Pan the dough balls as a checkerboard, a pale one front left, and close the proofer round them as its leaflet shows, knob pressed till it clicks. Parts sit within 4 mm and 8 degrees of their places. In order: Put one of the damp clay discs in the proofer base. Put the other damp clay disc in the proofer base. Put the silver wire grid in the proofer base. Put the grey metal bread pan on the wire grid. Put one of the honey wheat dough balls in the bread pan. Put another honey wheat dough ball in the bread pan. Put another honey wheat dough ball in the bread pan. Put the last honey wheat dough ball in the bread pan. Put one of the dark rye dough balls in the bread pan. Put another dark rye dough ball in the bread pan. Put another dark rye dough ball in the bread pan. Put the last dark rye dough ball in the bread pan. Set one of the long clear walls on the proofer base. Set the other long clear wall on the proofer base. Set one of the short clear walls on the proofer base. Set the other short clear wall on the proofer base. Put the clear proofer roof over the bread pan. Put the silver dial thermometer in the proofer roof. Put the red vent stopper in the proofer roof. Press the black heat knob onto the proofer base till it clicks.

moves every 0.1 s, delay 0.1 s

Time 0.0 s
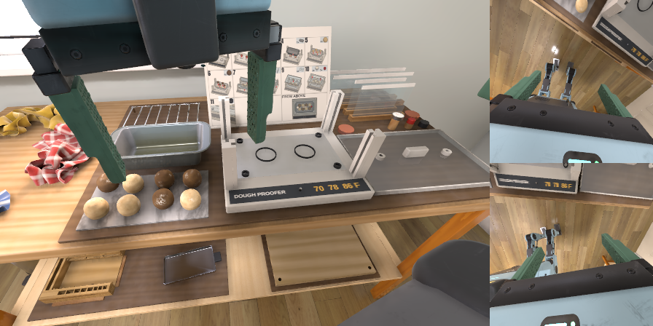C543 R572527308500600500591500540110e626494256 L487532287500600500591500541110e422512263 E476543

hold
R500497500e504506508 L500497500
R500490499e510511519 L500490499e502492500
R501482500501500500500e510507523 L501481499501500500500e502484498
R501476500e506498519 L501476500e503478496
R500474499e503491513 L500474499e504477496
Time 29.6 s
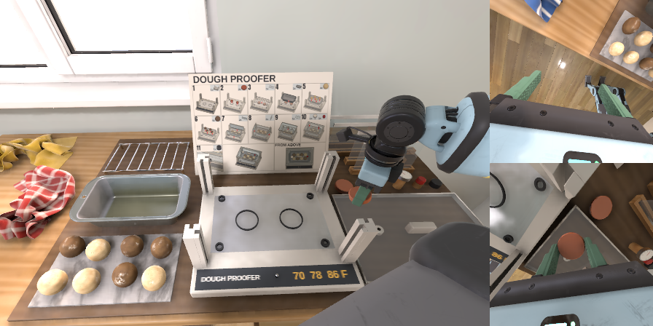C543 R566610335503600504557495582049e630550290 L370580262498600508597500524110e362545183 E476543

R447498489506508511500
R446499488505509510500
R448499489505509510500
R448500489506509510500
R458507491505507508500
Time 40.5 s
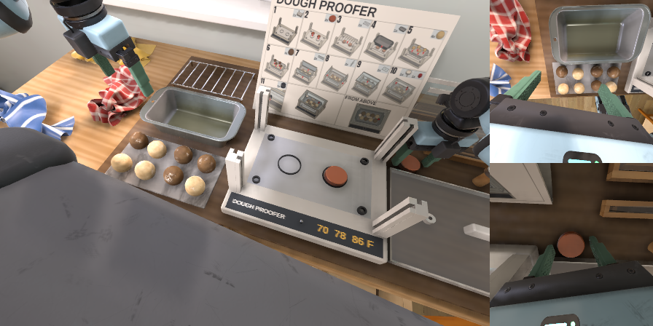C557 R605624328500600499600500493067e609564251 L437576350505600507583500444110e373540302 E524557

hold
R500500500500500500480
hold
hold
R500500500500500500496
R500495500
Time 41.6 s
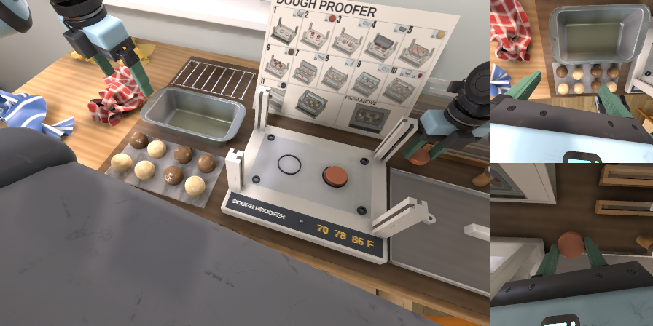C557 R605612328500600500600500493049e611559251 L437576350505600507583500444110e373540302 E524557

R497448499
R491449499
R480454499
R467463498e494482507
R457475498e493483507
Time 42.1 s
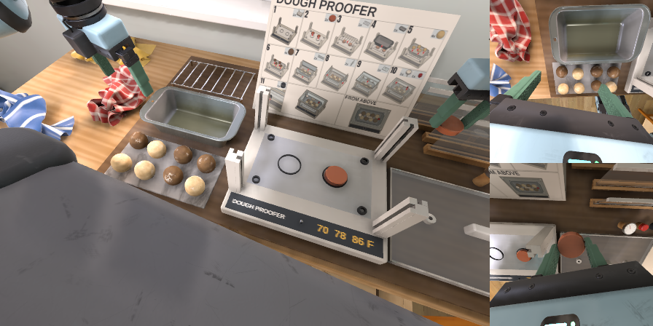C557 R600584328500600500600500493049e611546253 L437575350505600507583500444110e373540302 E524557

R451488497e492487508
R449499497e490489510
R448504497500500501500e489494510
R448508497e486501512
R448510497
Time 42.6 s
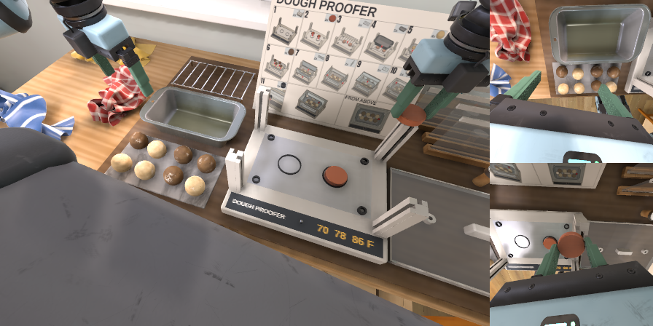C557 R574578326501600500600499493049e607539258 L437576350505600507583500444110e373540302 E524557

R448511497
R449512497
R450516498
R452521498
R456527497e477512513
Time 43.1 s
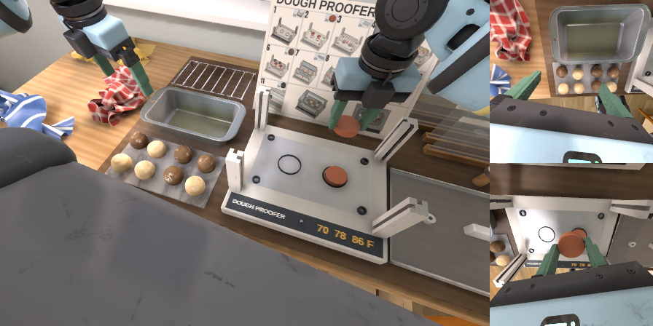C557 R546585325500600500600500493049e595543267 L437576350505600507583500444110e373540302 E524557

R462533498e479514510
R471538499
R481540499
R489535499
R495525500
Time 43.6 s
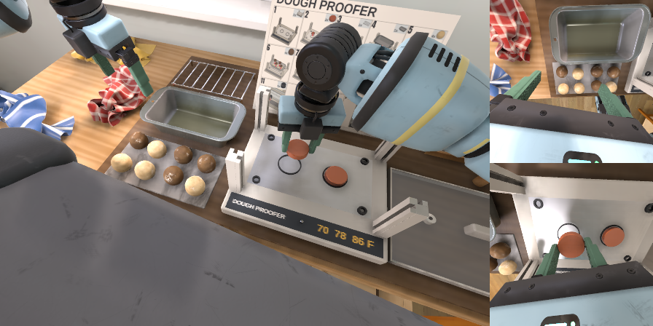C557 R528602324500600500600500493049e584553272 L437576350505600507583500444110e373540302 E524557

R499515500
hold
hold
hold
hold
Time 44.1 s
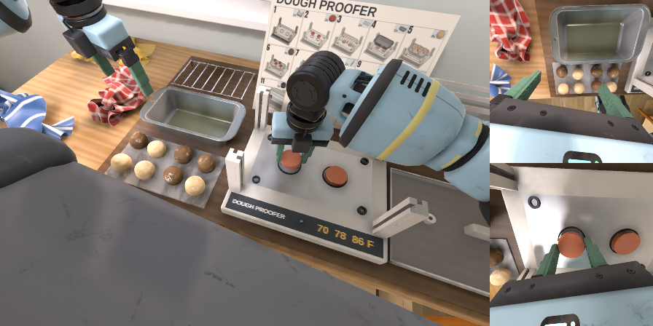C557 R526612323500600500600500493049e583557272 L437576350505600507583500444110e373540302 E524557

hold
R501502500
R501505501
R501508501
R500508500
R500507499
R500505500
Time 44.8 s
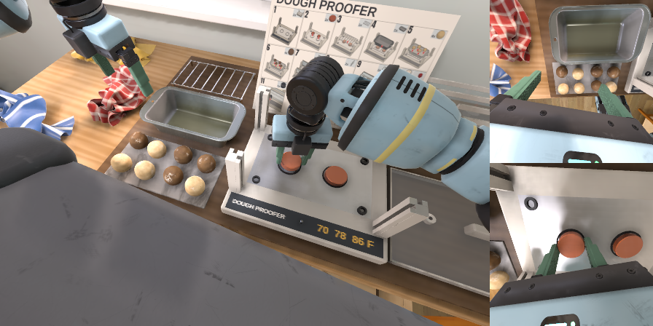C557 R526614324500600500600500493049e583558271 L437576350505600507583500444110e373540302 E524557

hold
hold
hold
R500500500500500500517 L500500500500500500460
L500500500500500500460
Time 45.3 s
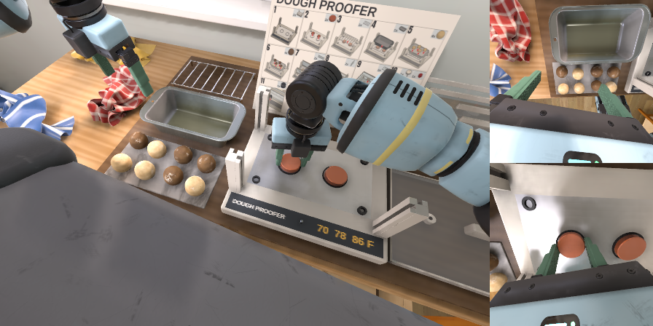C557 R526616324500600500600500493049e583559271 L437576350505600507583500444108e373540302 E524557

L500500500500500500460
L500500500500500500467
hold
hold
hold
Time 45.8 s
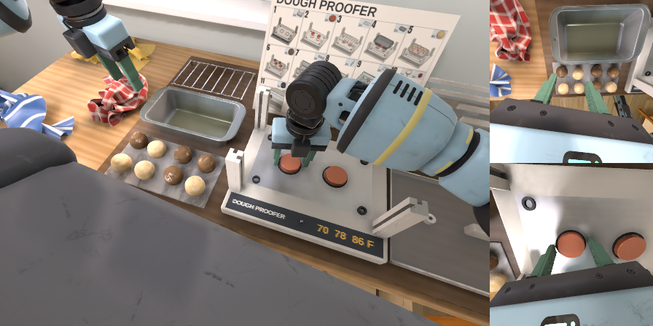C557 R526616324500600500600500493062e582559271 L437576350505600507583500444054e373540302 E524557

hold
R500495500 L503502504
R500486500 L507506512501499499500
R503474498e506484500 L513512524503497499500
R508463494e513478498 L519518534504495499500
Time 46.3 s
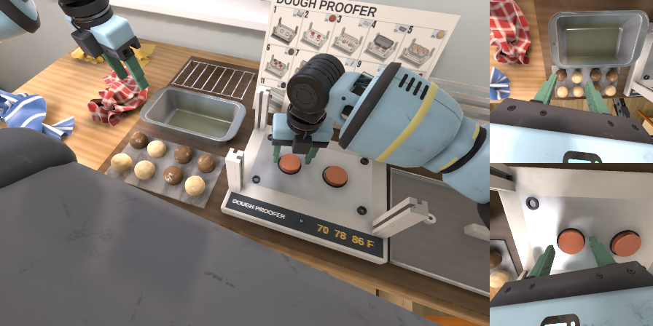C557 R526613324500600500600500493066e583558272 L439577352505600508583500445054e374541304 E524557

R518459490501501500500 L523521541505495498500
R527464484501502500500 L524522543505495497500
R535470479 L525522545506495497500
R540478476500502500500 L525522545506494498500e531508521
R544484475500502500500 L525522545506494498500e533507520
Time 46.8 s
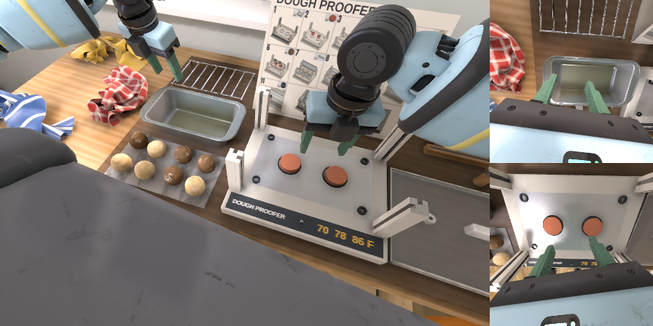C557 R540592315500600502600500491066e596548266 L452589376508598517589500454054e388545315 E524557

R544489475500502500500 L525522544506495498500e534508518
R545491474501503500500 L525523545506495497500e538511518
R545491473 L525522546506494497500e541510516
R544492474500502499500 L523521543505494498500
R545491474501503499500 L522521539505495498500
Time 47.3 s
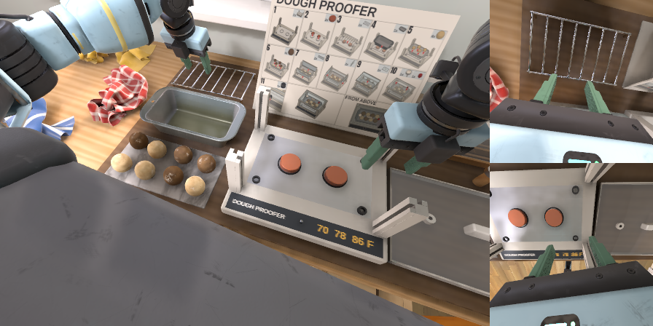C557 R564586301500600504599500487066e616546248 L466602401510596527593500464054e408550326 E524557

R545491474 L517519531505496498500
R544491474500502500500e522495457 L510516518
R544491474501503500500e519493455 L504512509
R544491474e516494454
R544491474501502499500
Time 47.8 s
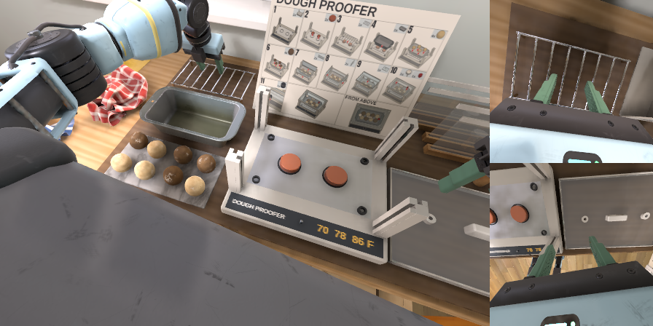C557 R589581286501600506598500482066e630544224 L472610412511594532595500468054e425554329 E524557

R545491474501503499500
R544491474
R545491474500502500500
R543492476501503499500
R539493477
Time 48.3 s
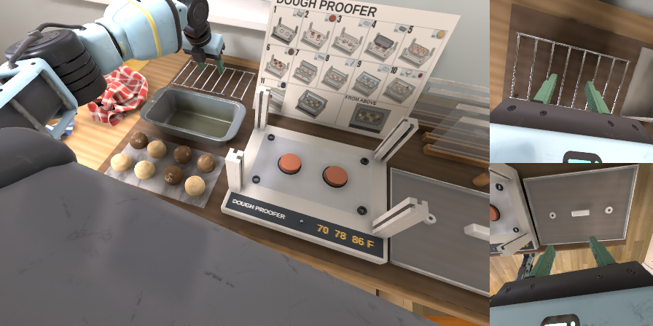C557 R614576272501600507598500478066e634542199 L472610412511594532595500468054e425554329 E524557

R530498482501501500500
R519504490500501500500
R510506495
hold
R500501500
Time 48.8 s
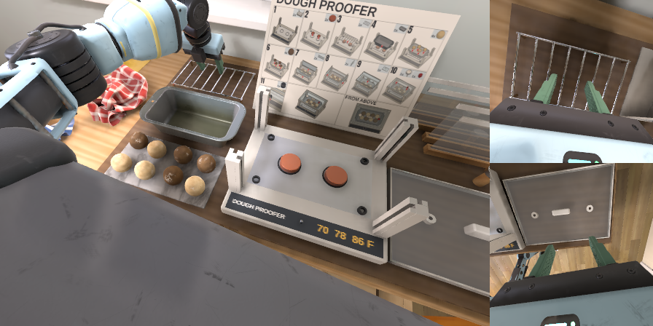C557 R626576265502600508597500476066e634541187 L472610412511594532595500468054e425554329 E524557

hold
hold
L501503501
L501507502
L501512502
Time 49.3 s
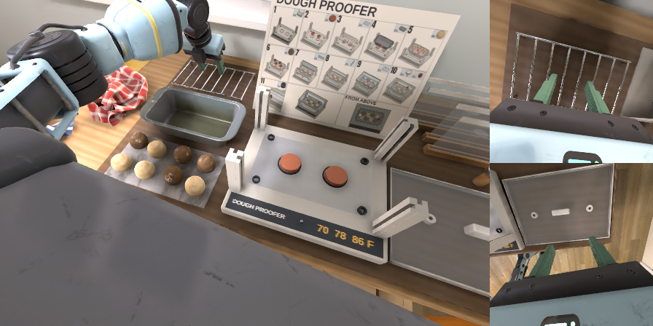C557 R625576265502600508597500476066e634541187 L472610412511594532595500468054e426555329 E524557

L501515501501501500500
L501515500
L501514500
L501510500
L500507500
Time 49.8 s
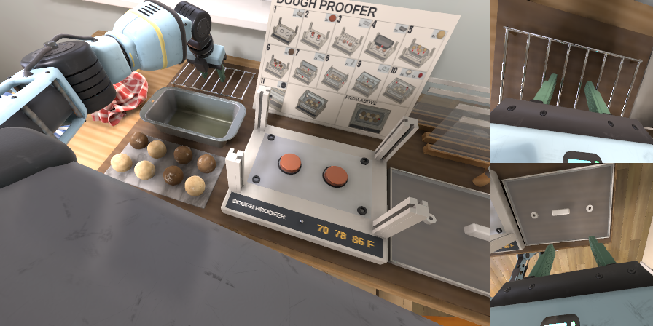C557 R625576265502600508597500476066e634541187 L473619413511594532594500467054e428558329 E524557

hold
hold
hold
L500500500500500500476
hold
hold
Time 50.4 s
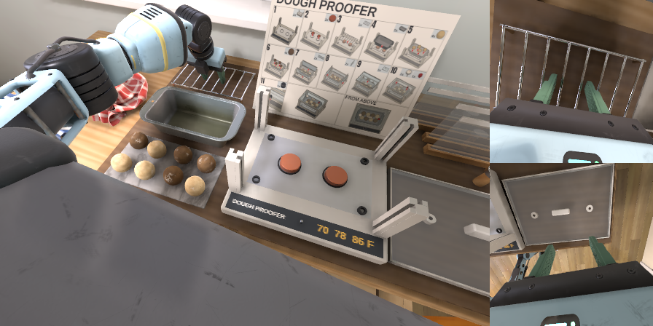C557 R625576265502600508597500476066e634541187 L473620413511594533594500467050e428559328 E524557

hold
hold
hold
L499495498
L498486495
L497472491e480485500
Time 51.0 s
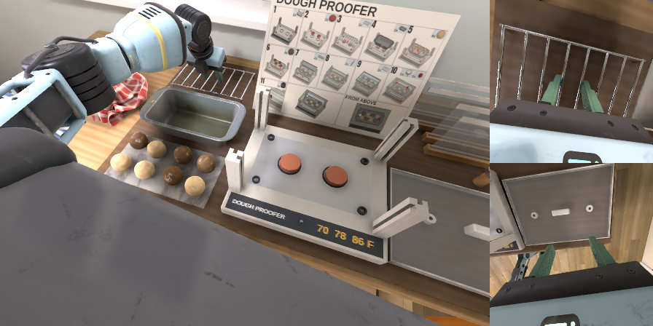C557 R625577265502600508597500476066e634541187 L472618412511594532594500467039e427559328 E524557

L495459484
L493451480
L493449478
L496449477
L499451474
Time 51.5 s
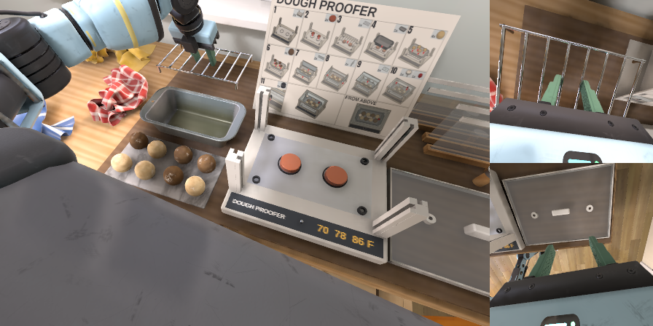C557 R625577265502600508597500476066e634541187 L470598404511594533594500467039e413550327 E524557

L506455470e485479496
L514460466e492482498
L522468462499500500500e499488500
L529477460e506492502
L534484459e512493504
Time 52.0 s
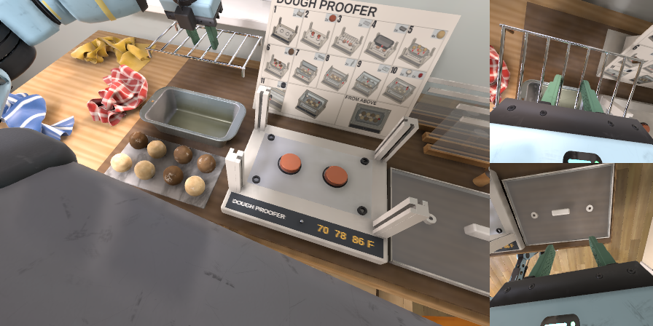C557 R625576265502600508597500476066e634541187 L476574384511594533595500468039e406541325 E524557

L538491459e515495505
L539496460e519497506
L539496461e525497507
L539496461e527497506
L540498461e531497506
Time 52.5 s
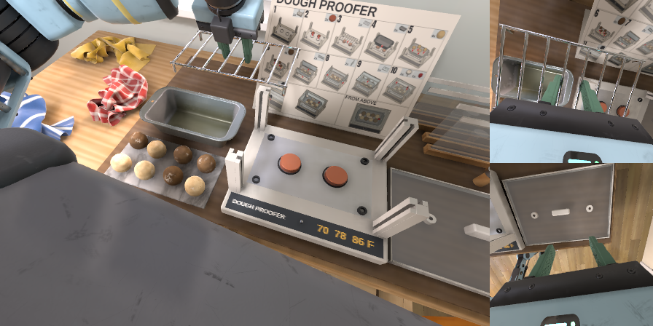C557 R625576265502600508597500476066e634541187 L494570364511594533595500468039e416538328 E524557

L540497461e534496505
L538499461e536498504
L539497461e538496502
L539498461e540496500
L539500462500500500500e543495497
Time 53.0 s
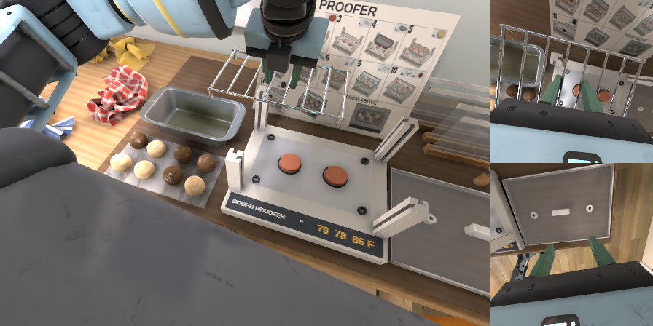C557 R625576265502600508597500476066e634541187 L518569341511594533595500468039e435536330 E524557

L538507462e543500495
L535518465e539507494
L530530470e532514494
L521540479500500499500e522520495
L510547489e509525497
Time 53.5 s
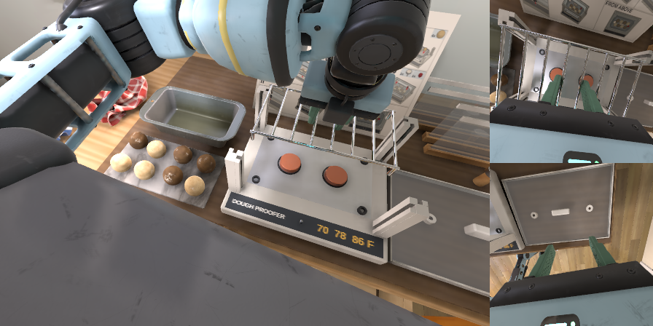C557 R625576265502600508597500476066e634541187 L537579322511594533595500468039e457539328 E524557

L503551496e502528498
L501548499e499526498
L500540499e499521498
L499527500
L499515500
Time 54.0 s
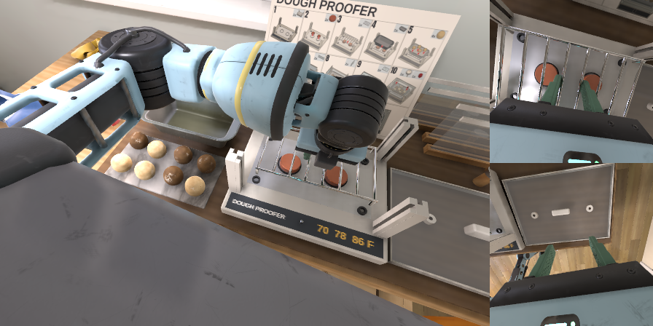C557 R625577265502600508597500476066e634541187 L539605320511594533595500468039e459552326 E524557

L500505500
hold
hold
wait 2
L500502500
L500505500
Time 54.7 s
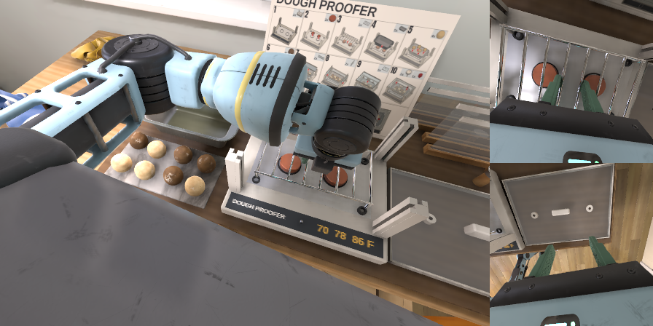C557 R625576265502600508597500476066e634541187 L539607320511594533595500468039e459555326 E524557

L500508500
L500509500501500500500
L500507500
L500504499
L500502500
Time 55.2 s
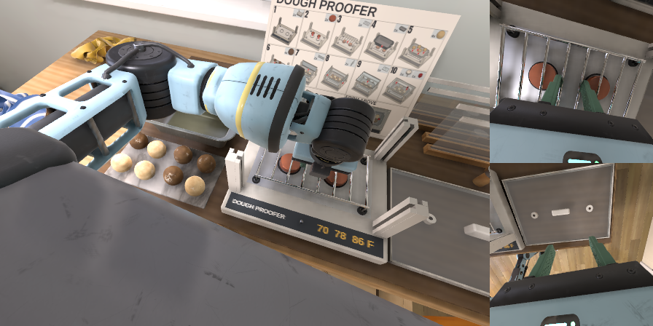C557 R625577265502600508597500476066e634541187 L539612320511594533595500468039e459557326 E524557

hold
hold
hold
L500500500500500500510
L500500500500500500503
L499496500
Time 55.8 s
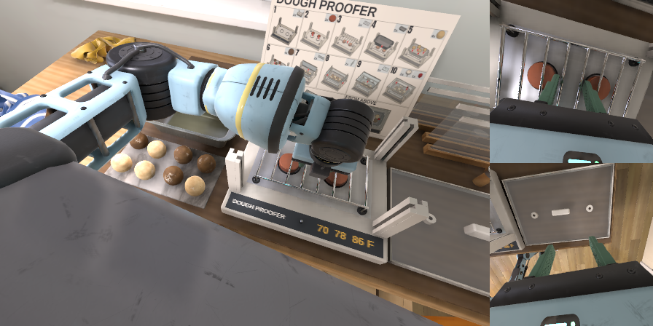C557 R625576265502600508597500476066e634541187 L539612320511594533595500468046e459557326 E524557

L500487500
L497473501500502501500
L490461502501506502500e491475506
L481460504502510502500e481473508
L472466506503514503500e471477508
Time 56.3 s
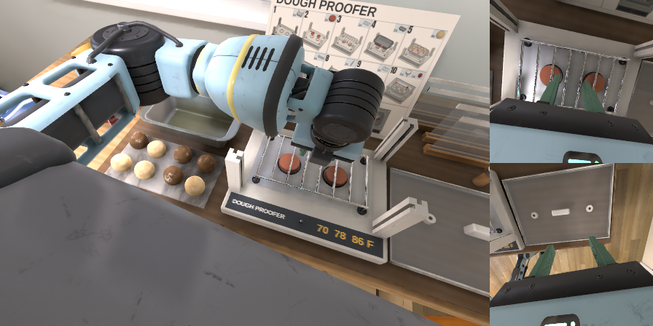C557 R625577265502600508597500476066e634541187 L537601321511594533593501464042e457551327 E524557

L467476507503516504500
L466484508503517504500
L467492507503517504500
L467494507504517504500
L466496507504518504500
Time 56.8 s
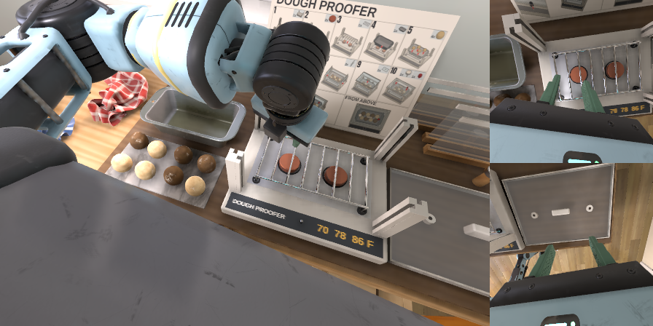C557 R625577265502600508597500476066e634542187 L518589325517592535576511435042e438543331 E524557

L466499507503517504500e459494496
L467500507503517504500
L467500507504517504500
L466500507504518504500
L466500507503517504500
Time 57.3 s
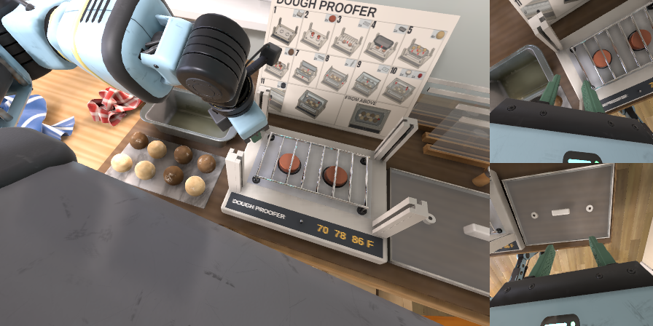C557 R625577265502600508597500476066e634541187 L501588328521591536552520417042e414541328 E524557

L467500507503517504500
L467500506503518504500
L466500506504518504500
L466500507504517504500
L466500507503517504500
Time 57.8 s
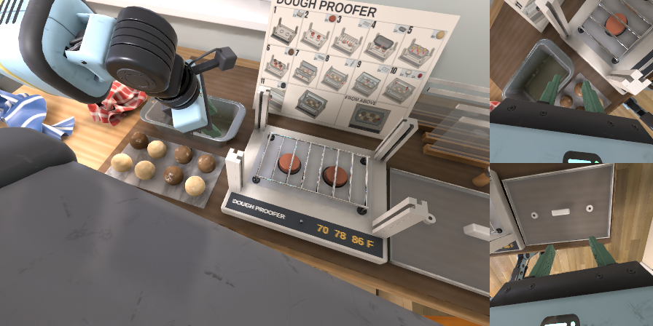C557 R625577265502600508597500476066e634541187 L480588332526590534516530406042e391541318 E524557

L467501506503517504500
L467503507504517504500
L467505509504518504500
L470512511503517503500
L476521513503514503500
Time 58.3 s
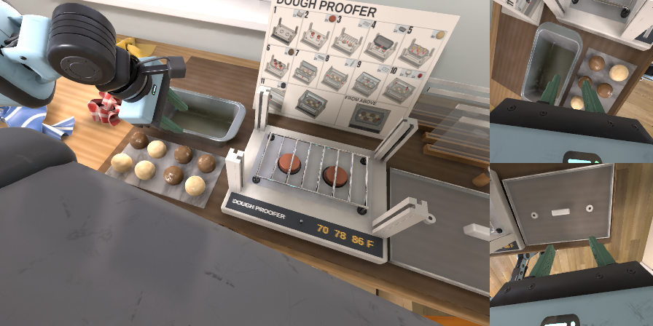C557 R625577265502600508597500476066e634542187 L464589336530590531486536408042e372542301 E524557

L484524513502509503500
L494520510501504501500
L499513506
L501506502
L501501500
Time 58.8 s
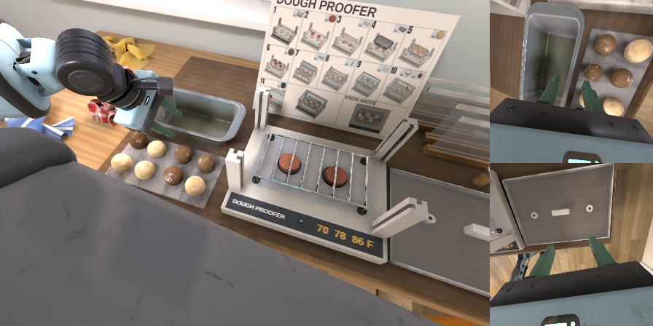C557 R625577265502600508597500476066e634541187 L456600342532590529471538412042e368543296 E524557

hold
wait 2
L500504502500501500492
L501509504
L501516507501501501500
L502520509
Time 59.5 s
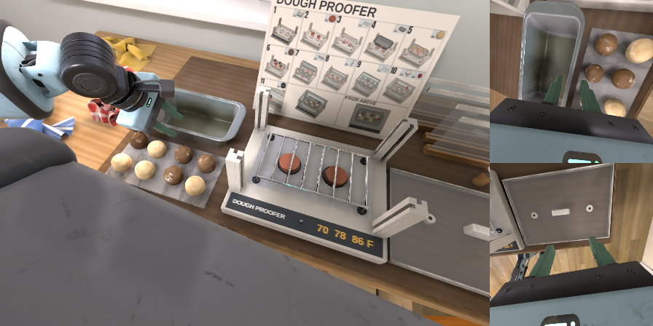C557 R625577265502600508597500476066e634542187 L457602343532590528470538412034e369544297 E524557

L502523509
L503523509e507502509
L502522509
L502518508
L501515505
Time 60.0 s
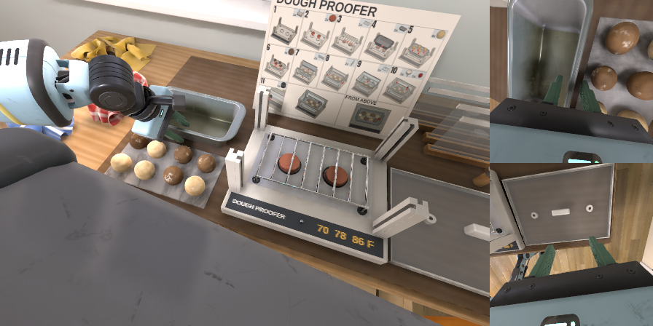C557 R625576265502600508597500476066e634541187 L458612347531591529469538413034e372546301 E524557

L502509504
L501505501
L500501500
hold
hold
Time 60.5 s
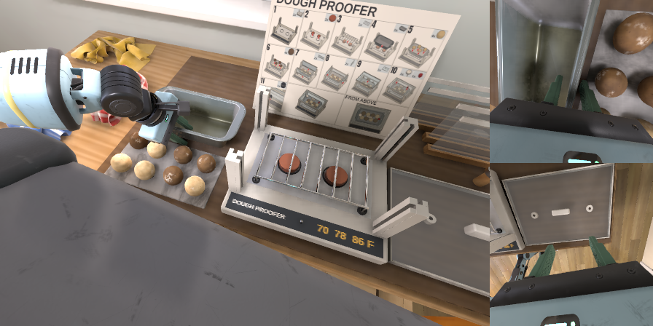C557 R625576265502600508597500476066e634541187 L459618349531590529469538413034e374547303 E524557

L500500500500500500466
hold
hold
hold
L500499500
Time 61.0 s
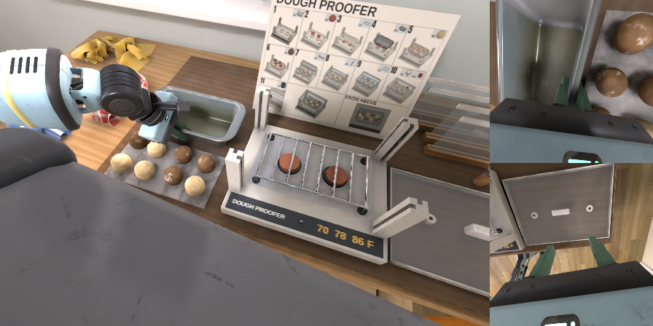C557 R625576265502600508597500476066e634541187 L459618349531590529470538413012e374547303 E524557

L500490500
L500479500
L500463501
L500451500
L501446500
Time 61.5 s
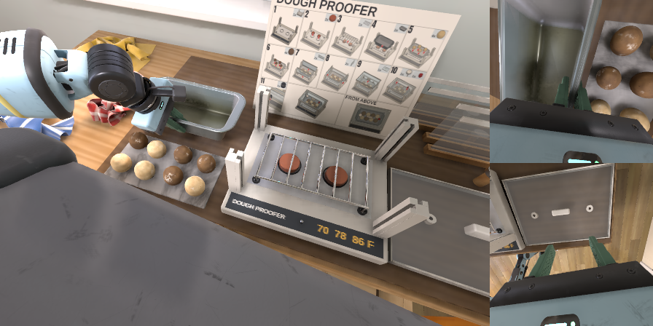C557 R625576265502600508597500476066e634541187 L459606349531591528470538413011e372545301 E524557

L504446499
L511449495
L520452490e510486512
L531461484
L540472479
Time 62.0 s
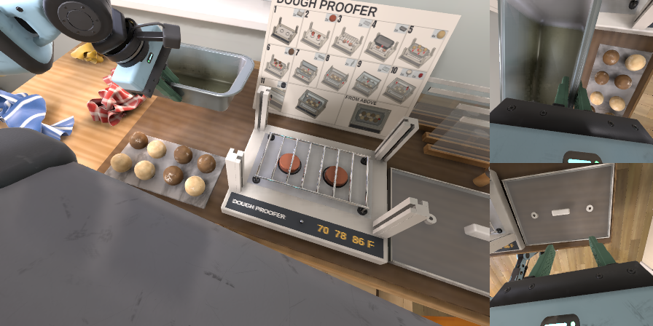C557 R625576265502600508597500476066e634541187 L465579346531591529470538413011e374539303 E524557

L545483476
L546491475
L547496475e541490527
L548498474500500499500e545488525
L547499474
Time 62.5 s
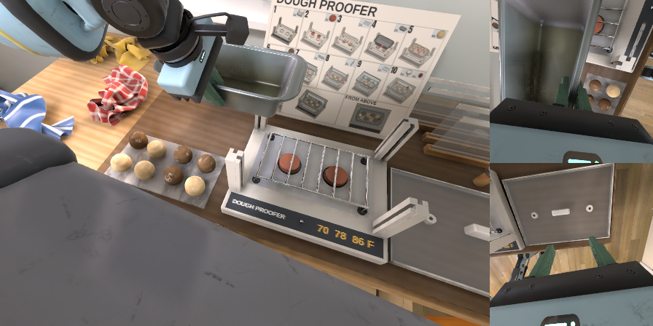C557 R625576265502600508597500476066e634541187 L490573332531591529470538412011e394533319 E524557

L546499475
L547501475
L546504475e556494511
L545510475e553498508
L544516476e554503504
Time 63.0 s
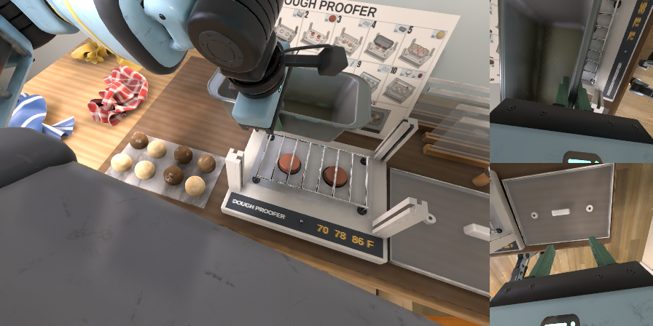C557 R625577265502600508597500476066e634542187 L516575318531591529470538412011e423530329 E524557

L539526478e548511502
L533533482500500499500e539516500
L522539487e528522499
L512539493e516522499
L505532496
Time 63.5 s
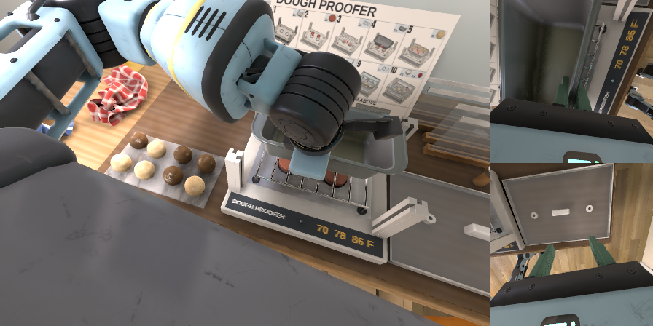C557 R625576265502600508597500476066e634541187 L533592308531591528470537412011e447536330 E524557

L501520499
L500510500
hold
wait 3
L499500500
L499502500502500500500
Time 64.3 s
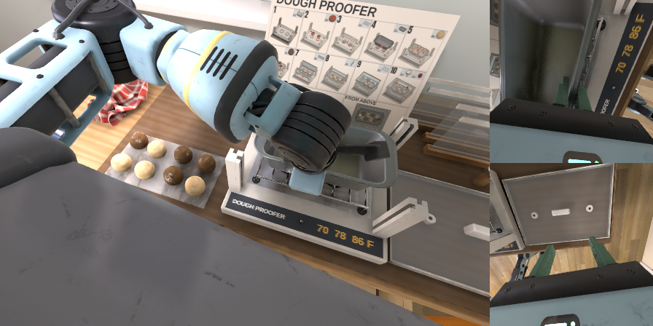C557 R625577265502600508597500476066e634541187 L535600308531591528471537412011e450542329 E524557

L500503500
L500504500
L499505500
L499505500501501499500
L500504500
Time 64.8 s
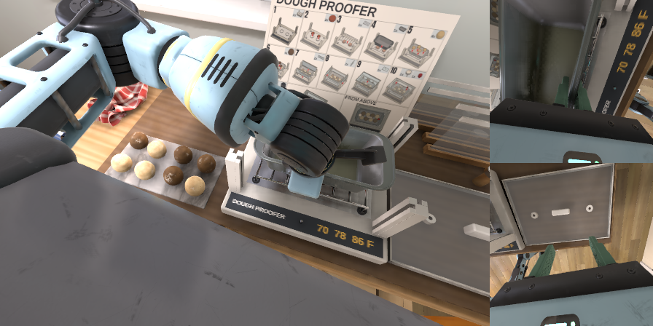C557 R625577265502600508597500476066e634541187 L534602308531590529470538413011e450544329 E524557

L500504500
L500504500
L500504500
L500503500500500500500
L500499500500500500500
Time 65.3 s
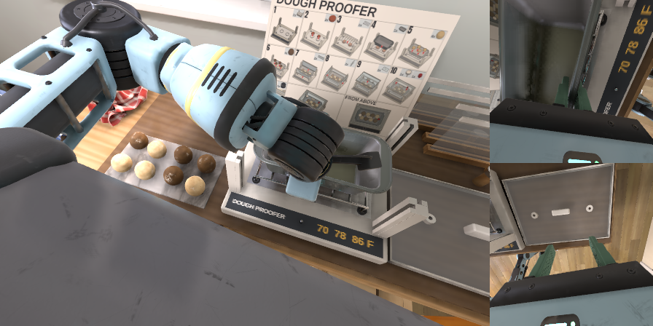C557 R625577265502600508597500476066e634541187 L534604308532590530470540413011e450545329 E524557

hold
hold
hold
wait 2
L500500500500500500517
hold
